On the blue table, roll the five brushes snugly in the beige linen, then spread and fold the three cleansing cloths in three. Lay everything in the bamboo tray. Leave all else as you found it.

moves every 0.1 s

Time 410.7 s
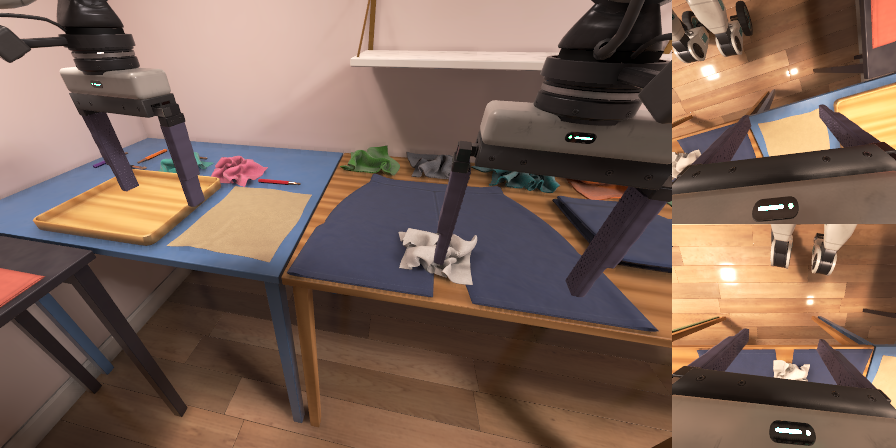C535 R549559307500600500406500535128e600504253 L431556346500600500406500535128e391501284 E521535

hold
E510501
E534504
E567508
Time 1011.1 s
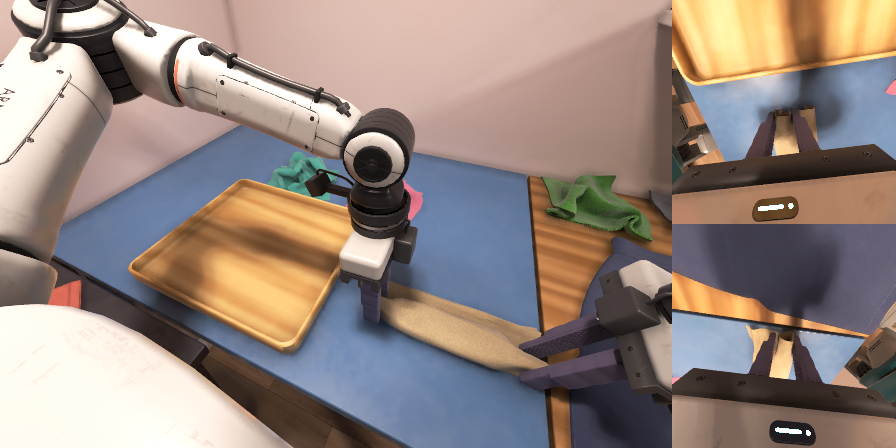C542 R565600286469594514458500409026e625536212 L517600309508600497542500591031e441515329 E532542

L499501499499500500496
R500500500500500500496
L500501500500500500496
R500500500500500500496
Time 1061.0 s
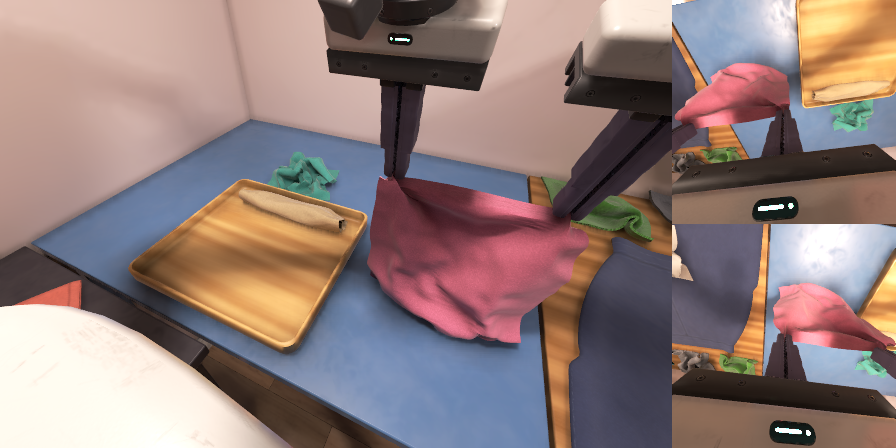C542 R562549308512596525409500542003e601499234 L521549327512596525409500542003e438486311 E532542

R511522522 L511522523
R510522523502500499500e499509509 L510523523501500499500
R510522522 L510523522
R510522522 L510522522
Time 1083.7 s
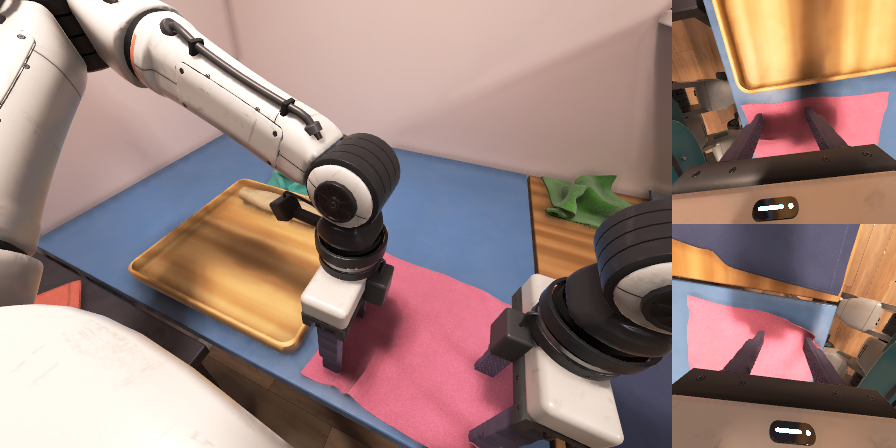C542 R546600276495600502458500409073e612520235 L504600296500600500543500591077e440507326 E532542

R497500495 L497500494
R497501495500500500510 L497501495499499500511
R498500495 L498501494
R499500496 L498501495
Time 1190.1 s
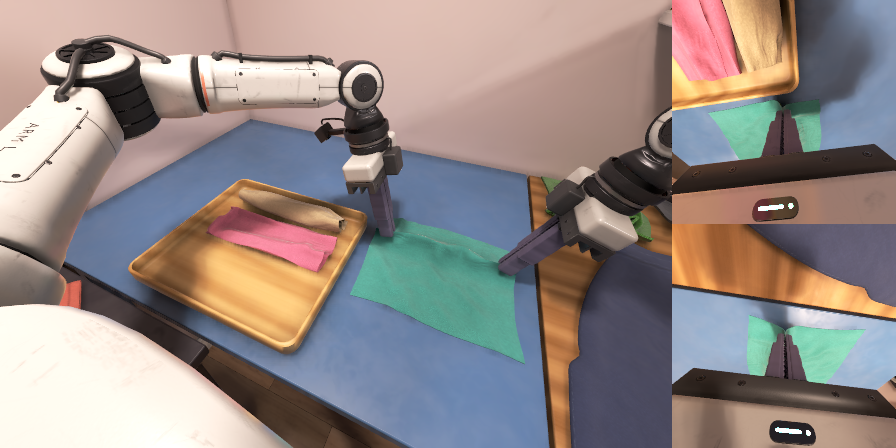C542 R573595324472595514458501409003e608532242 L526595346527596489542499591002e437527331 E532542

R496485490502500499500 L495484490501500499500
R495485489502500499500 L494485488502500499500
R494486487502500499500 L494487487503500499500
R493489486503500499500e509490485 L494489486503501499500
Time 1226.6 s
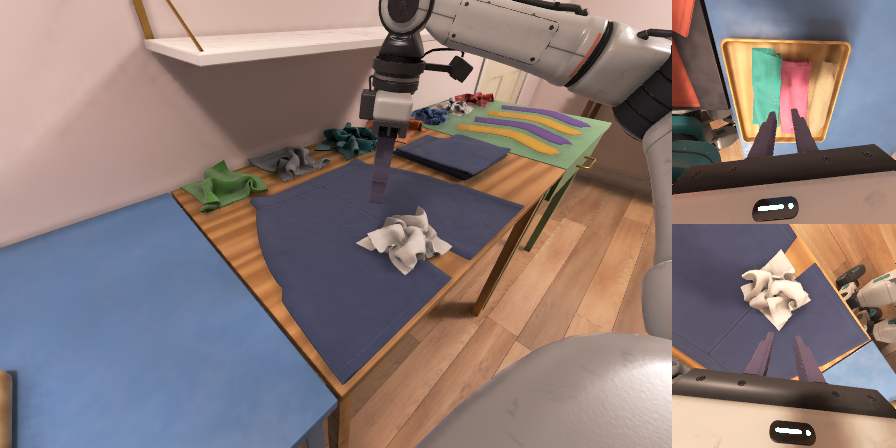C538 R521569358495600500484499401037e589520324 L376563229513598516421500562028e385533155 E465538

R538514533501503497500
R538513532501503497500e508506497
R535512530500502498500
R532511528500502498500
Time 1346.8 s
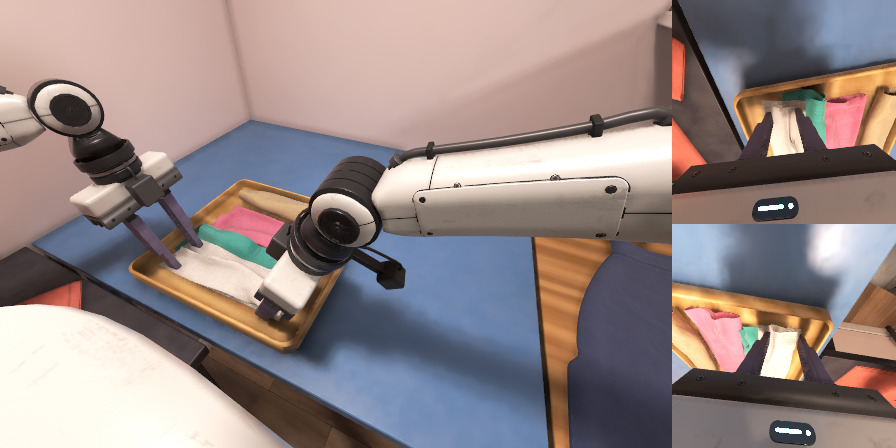C542 R476597311458588522458503409051e567512263 L432598334519598499542493590042e373531276 E532542

R502503503 L501503502499500501500
R502503503 L501503502
R502503503 L501503503499500500500
R502503503 L501503503
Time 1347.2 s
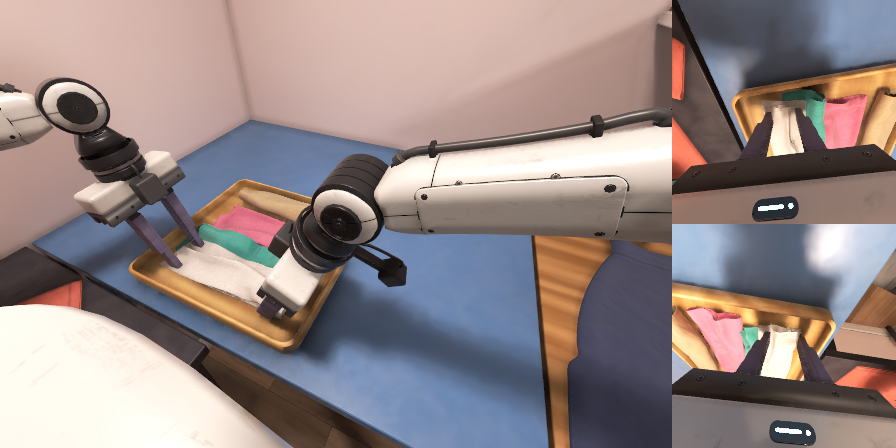C542 R477597312458588522458503409051e567513263 L433598335518598498542494591042e373531278 E532542

hold
L501503501
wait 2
R501503501
hold
L500502501
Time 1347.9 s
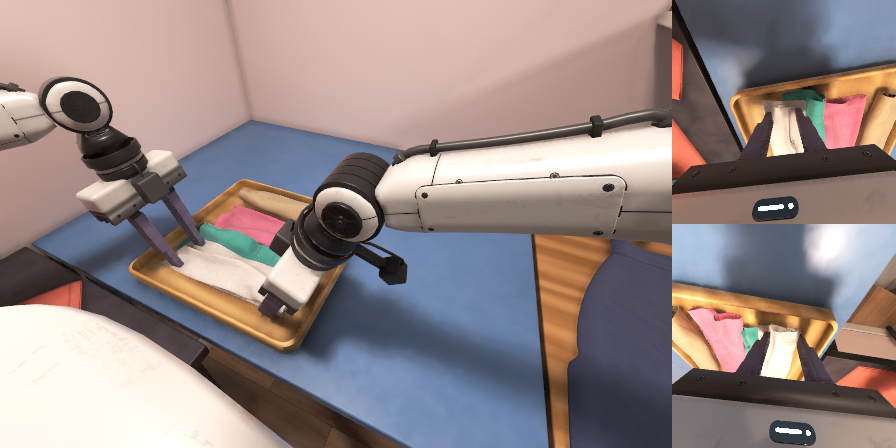C542 R477597313458588522458503409051e568513263 L433598335518598498542495591042e374531279 E532542

R501501500 L500501501
R501499500 L501499501
R500495501 L501495500
R500491501499500500500 L500491500
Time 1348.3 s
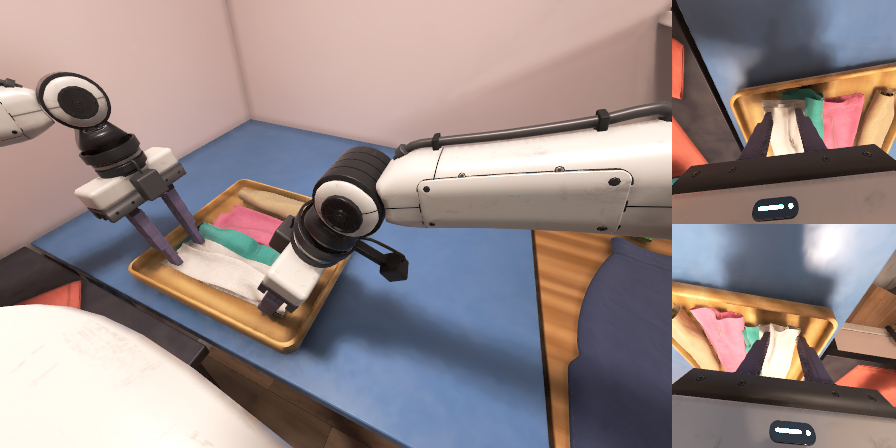C542 R477595313458588522458502409051e568513263 L433596335518598498542495590042e374531279 E532542

R501488500 L499489500499500500500
R502487500500500500497e502493497 L499488500
R503485501500500500500e503492496 L500486501498500500500
R504483501499500500495e504494496 L499485501497500500497
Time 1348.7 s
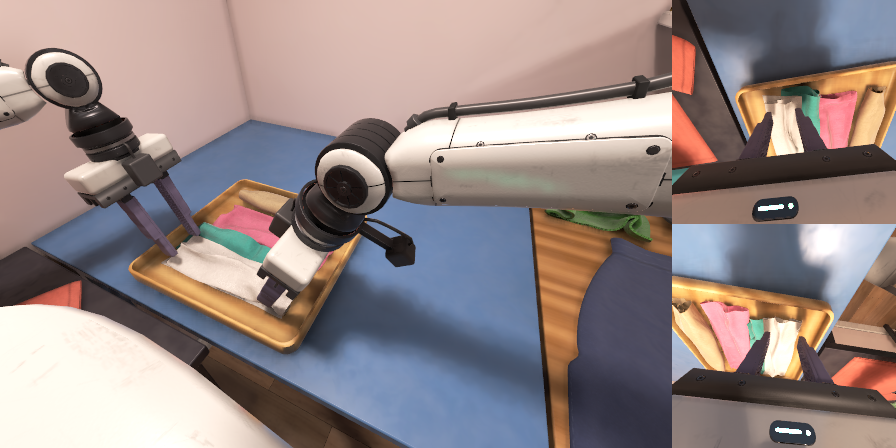C542 R478589313458588521458502409051e569511262 L433590335518598495542497591042e374532280 E532542

R505483502499500501500e505496497 L499486501497500499500
R505485502 L499487500497500499500
R503488501 L499489500
R503492501499500500500 L499493501498500500500
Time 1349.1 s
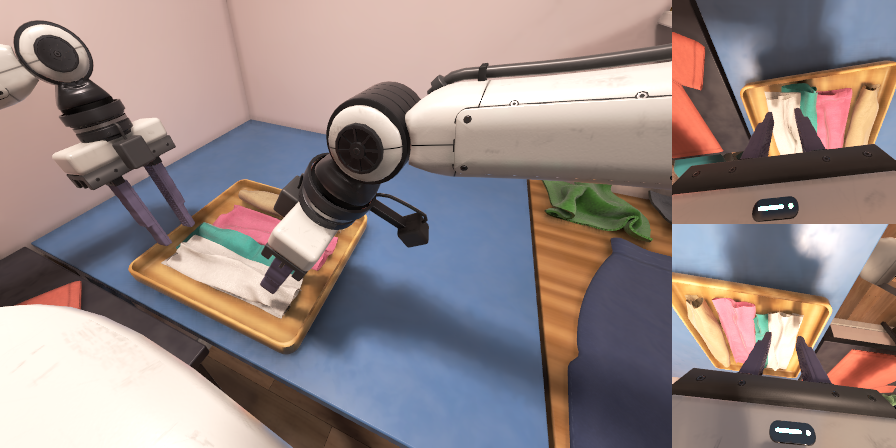C542 R480583313457588520458501409046e571509260 L432585336519598492542499591039e375533282 E532542

L500497501499500500500
L500500500
hold
hold
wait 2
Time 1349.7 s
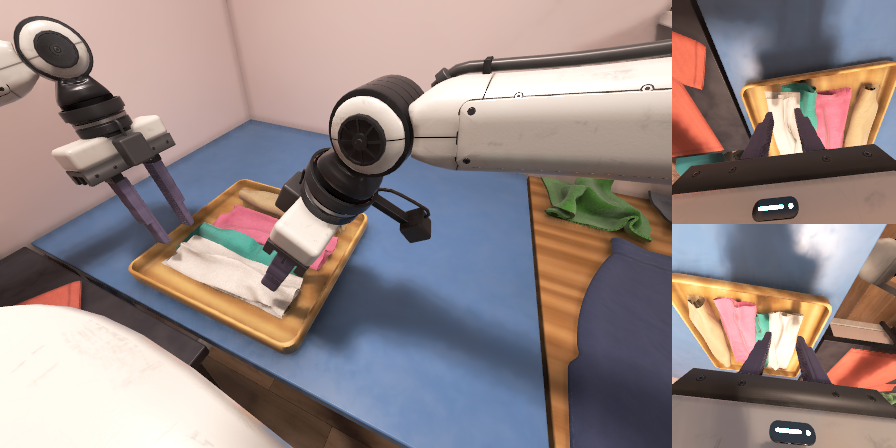C542 R480583314457588520458500409046e571509260 L432585336519598491542500591039e375533283 E532542

R506494498500501499500 L499495501500500499503
R513487496501502499508 L498490503501499499512
R522480493502502498500 L498484505502499498500
R529475491501503498514e520481481 L497479506502499497513
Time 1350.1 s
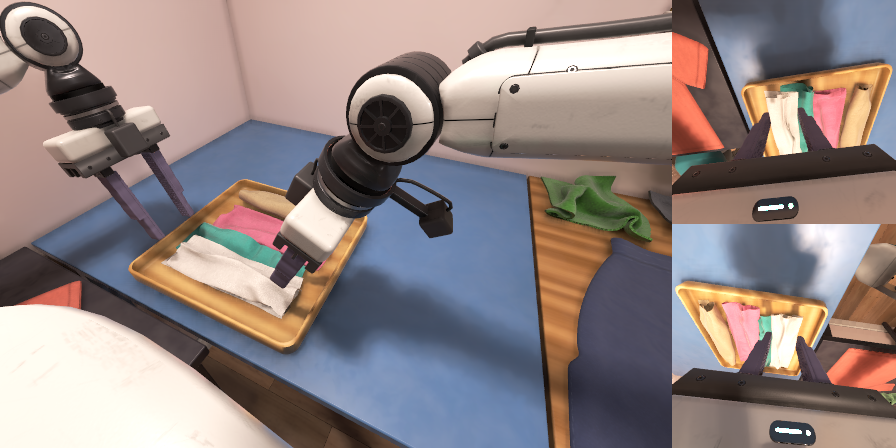C542 R486577312459589522456502410054e576505257 L432580337521598493541498591051e375533283 E532542

R535472490501504497500e523479476 L497477507502498497500
R539473488501505497505e525481474 L497477507503498497505
R542477487500506497500e526485473 L498479507502498497500
R544481486499507496505e525488472 L498482506502497497505
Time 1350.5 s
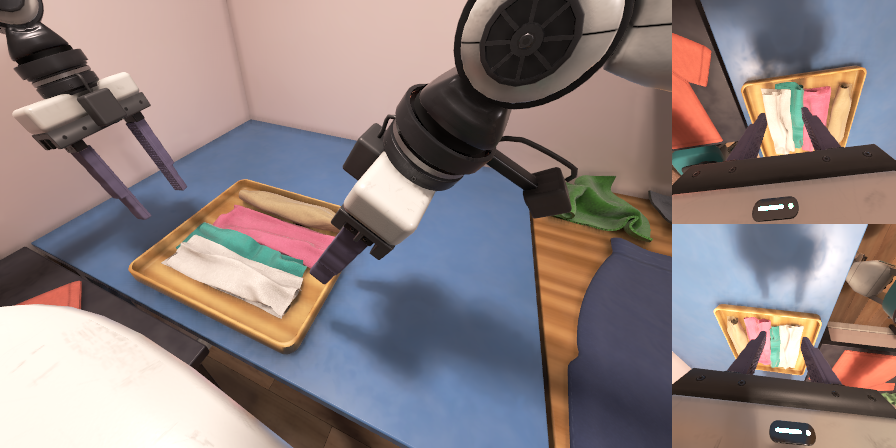C542 R503566307465590527449506414065e587497245 L430570340526597497538493592065e375533284 E532542

R546484485499507496500e525490470 L499485506502497497500
R547485485499507496505e524492469 L498486506501497498505
R548486485498508496500e523495469 L499486506501498498500
R548487485498508496505e521496468 L499486506501498498505
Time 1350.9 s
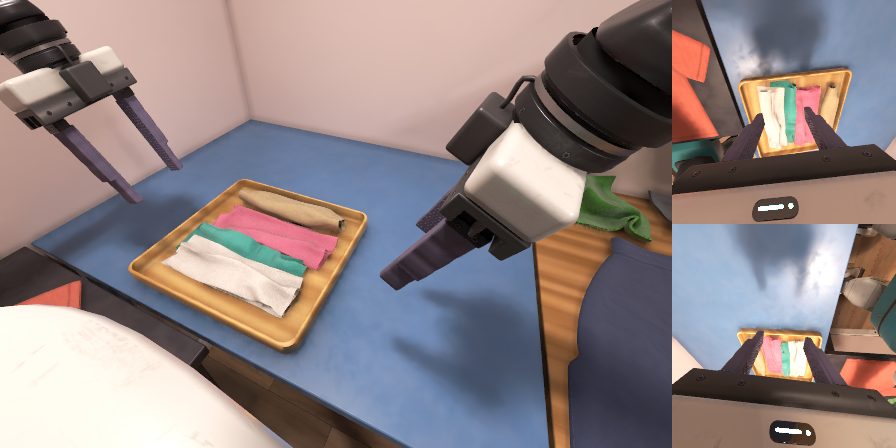C542 R524558300473592529440508420075e598493231 L429563343530595500534489593075e376534285 E532542

R548487484498508496500e520498468 L499486505501497497500
R548486485498508496504e519500468 L498486505502497497504
R548486485499508496500e516501469 L498486506502497498500
R548487485498508496505e514502469 L499486506501497498505
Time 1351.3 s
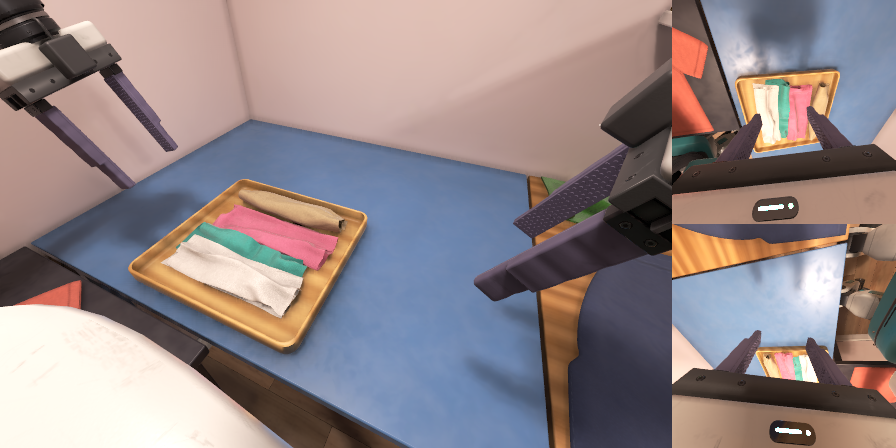C542 R545552293482593531431510428084e607493216 L429557345534594504529486595084e376534287 E532542

R545488486498507496500e511502472 L499487505501498498500
R540488487499506497500e509503476 L499489505501498498500
R531491490499505497500 L499491503501498498500
R522494494499504498500 L500494502
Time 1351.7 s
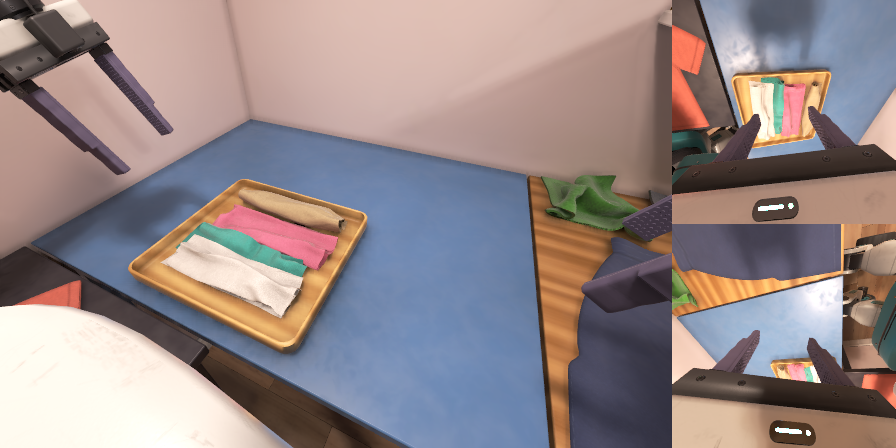C542 R562547288488594531425512435089e612495205 L428552347536593506526483595089e377535289 E532542

R511497497
L500500501
hold
hold
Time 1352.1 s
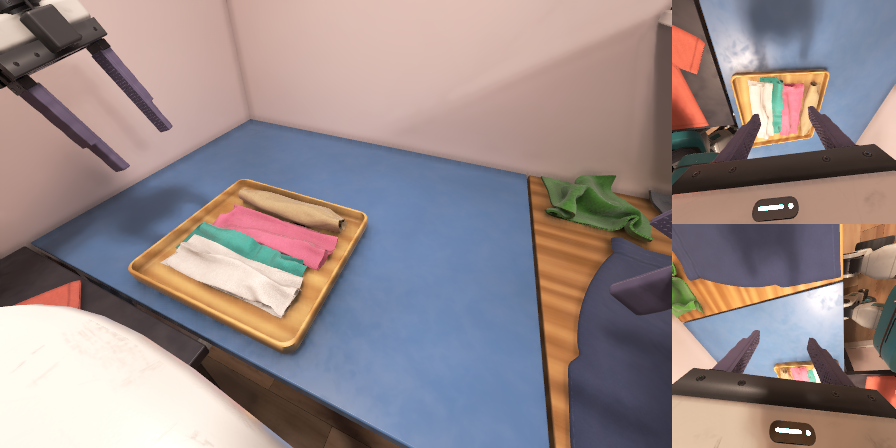C542 R565546287490595531424512436089e612495204 L428551347537593507525483595089e378535290 E532542

L500500500
hold
hold
hold
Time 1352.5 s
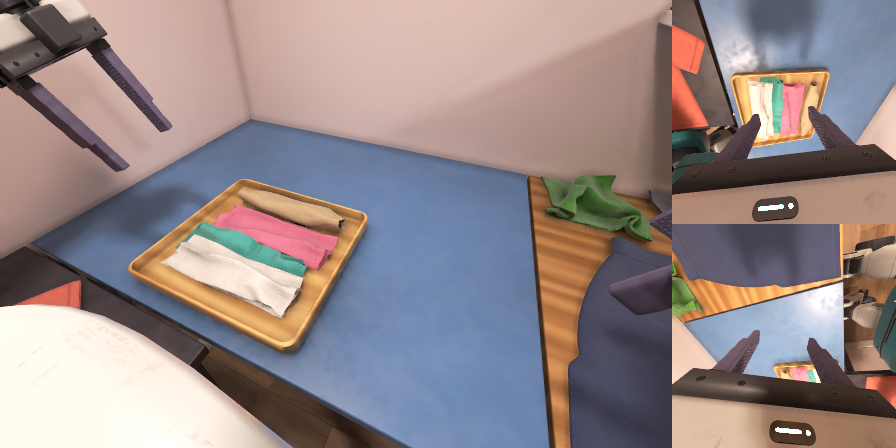C542 R565546287490595531424512436089e612495204 L428551347537593507525483595089e378535290 E532542

hold
hold
hold
hold
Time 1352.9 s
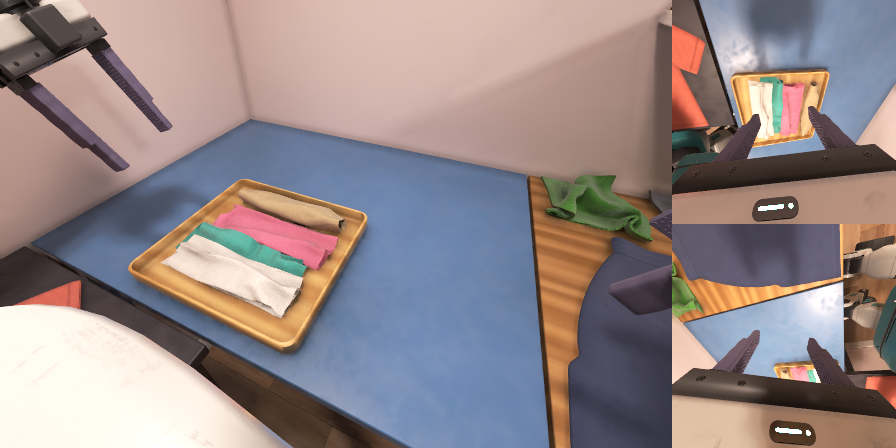C542 R565546287490595531424512436089e612495204 L428551347537593507525483595089e378535290 E532542

done
